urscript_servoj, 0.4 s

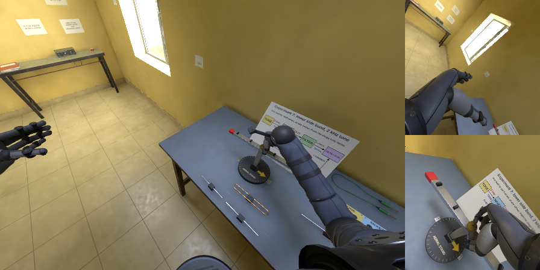R joints 10 36 -3 108 14 -86 43, 517 -402 193, 0 1 -100, 84 -55 -1, 11, tips 17 29 106, 18 65 108, 6 45 63, -10 42 57, -22 41 51. L joints 1 29 40 130 81 -69 65, 456 317 492, 42 -90 -11, -90 -43 4, 96, tips 15 12 123, 21 -106 124, 4 -106 125, -13 -107 122, -28 -104 102. Torso joints 882. Base. Head -12 45. Camera 129 -17 755, 69 -14 -71, -21 -98 0
servoj([0.1743, 0.6270, -0.0488, 1.8927, 0.2410, -1.5080, 0.7515]) # right
rq_move(226) # right
set_thumb([0.017, 0.029, 0.106]) # right
set_index([0.018, 0.065, 0.108]) # right
set_middle([0.006, 0.045, 0.063]) # right
set_ring([-0.010, 0.042, 0.057]) # right
set_little([-0.022, 0.041, 0.051]) # right
servoj([0.0159, 0.5129, 0.6972, 2.2652, 1.4066, -1.1993, 1.1273]) # left
rq_move(0) # left
set_thumb([0.015, 0.012, 0.123]) # left
set_index([0.021, -0.106, 0.124]) # left
set_middle([0.004, -0.106, 0.125]) # left
set_ring([-0.013, -0.107, 0.122]) # left
set_little([-0.028, -0.104, 0.102]) # left
set_torso([0.882])
set_base([0.000, 0.000, 0.0000])
set_head([-0.2083, 0.7930])

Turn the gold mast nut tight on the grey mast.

servoj([0.3508, 0.4064, -0.1171, 1.7618, -0.2072, -1.9017, 1.2230]) # right
rq_move(255) # right
set_thumb([0.018, 0.032, 0.104]) # right
set_index([0.018, 0.059, 0.106]) # right
set_ring([-0.011, 0.043, 0.056]) # right
set_little([-0.021, 0.041, 0.051]) # right
servoj([0.0152, 0.5124, 0.6977, 2.2678, 1.4063, -1.1995, 1.1288]) # left
set_base([0.000, 0.000, -0.0002])
